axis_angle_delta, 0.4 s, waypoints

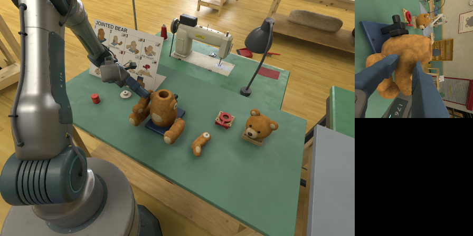R 468 -84 1018, -32 -86 -40, -55 -17 82, 36. Base. Camera -94 -281 1551, 65 6 -75, 17 -98 6

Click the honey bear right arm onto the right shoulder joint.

position: 0.3 0.6 0.0; rotation: -0.96 0.21 0.17 0.8; gripper: 2.7
base: 0.0 -0.1 -0.1
